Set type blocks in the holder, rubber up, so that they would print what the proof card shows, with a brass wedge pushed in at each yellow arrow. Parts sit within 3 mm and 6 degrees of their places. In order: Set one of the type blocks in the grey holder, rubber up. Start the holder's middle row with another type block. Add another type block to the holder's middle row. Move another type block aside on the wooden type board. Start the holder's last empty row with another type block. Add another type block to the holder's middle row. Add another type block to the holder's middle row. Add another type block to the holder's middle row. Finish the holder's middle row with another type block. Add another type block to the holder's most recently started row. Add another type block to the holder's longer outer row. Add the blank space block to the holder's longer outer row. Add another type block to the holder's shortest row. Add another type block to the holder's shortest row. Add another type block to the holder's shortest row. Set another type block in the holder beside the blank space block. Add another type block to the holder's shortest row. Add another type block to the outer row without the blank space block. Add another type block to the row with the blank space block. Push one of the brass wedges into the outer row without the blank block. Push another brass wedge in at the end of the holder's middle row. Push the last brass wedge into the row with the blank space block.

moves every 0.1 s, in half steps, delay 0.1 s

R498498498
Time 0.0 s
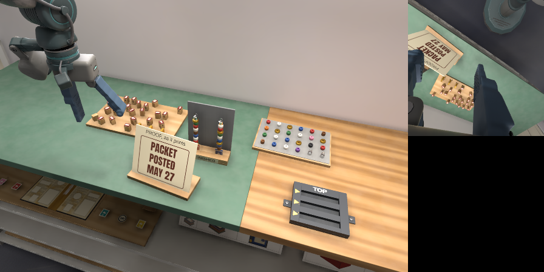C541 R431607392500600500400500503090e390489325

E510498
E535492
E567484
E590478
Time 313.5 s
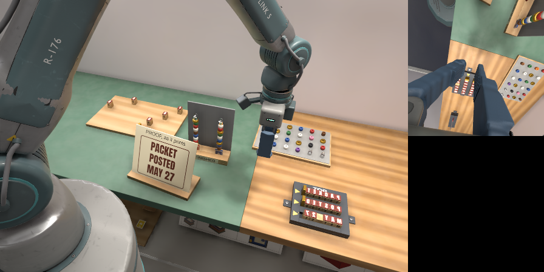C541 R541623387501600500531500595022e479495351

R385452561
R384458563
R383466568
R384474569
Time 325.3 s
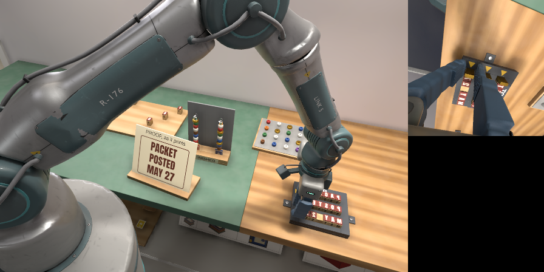C541 R570662368500600502531498595022e511524348

R501474489
R505484482498500501500
R505494477496500501500
R506502479
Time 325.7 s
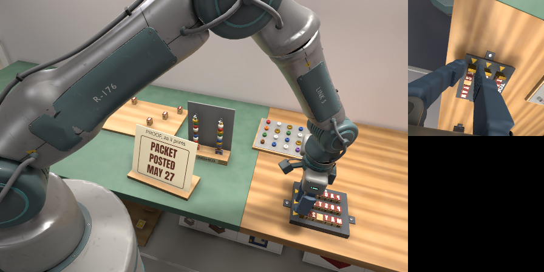C541 R570657366500600502531498595022e509521347

R501508485
R500510494
R497510499
R497512499
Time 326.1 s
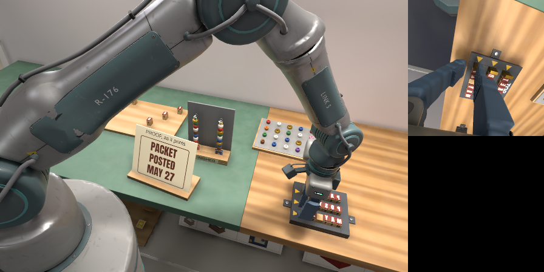C541 R571658363500600500531500595022e510523346

R497510499
R497508499
R497508499
R497508499
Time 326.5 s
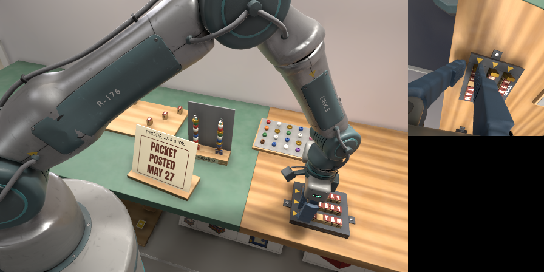C541 R571660363500600500531500595022e511524346

hold
hold
R497490499500500500528
R499474498
R501464496
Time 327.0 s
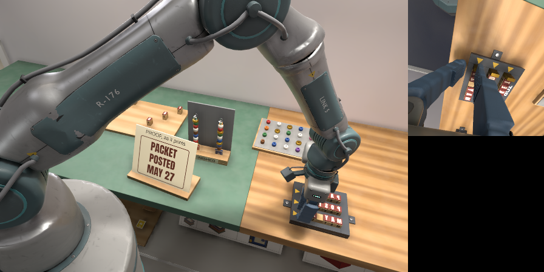C541 R571660363500600500531500595022e511524346

R503460491
R516450478
R529442465
R533440458
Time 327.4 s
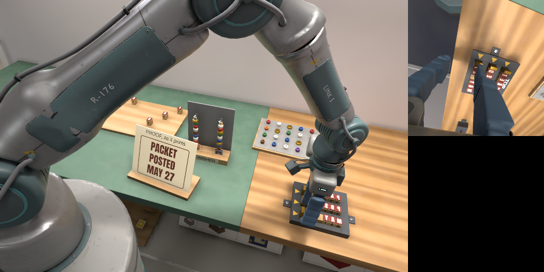C541 R572654362500600500531500595050e508519344

R531446460
R524460469
R513472481
R506486492
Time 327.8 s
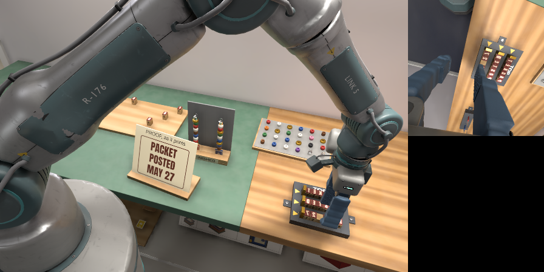C541 R579642354500600501531500595050e507516339

hold
R497498499
hold
hold
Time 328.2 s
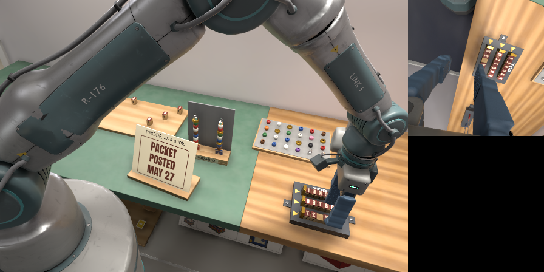C541 R580640353500600500531500595050e507516338

hold
hold
hold
hold
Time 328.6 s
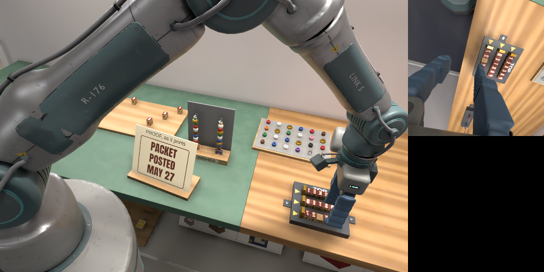C541 R580640353500600500531500595050e507516338

hold
hold
hold
hold
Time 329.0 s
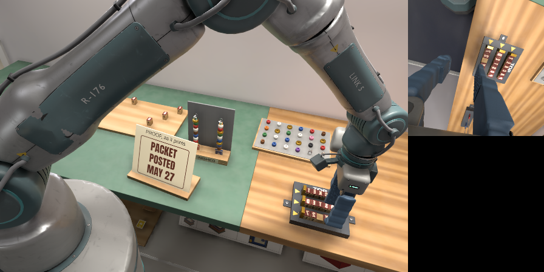C541 R580640353500600500531500595050e507516338

done
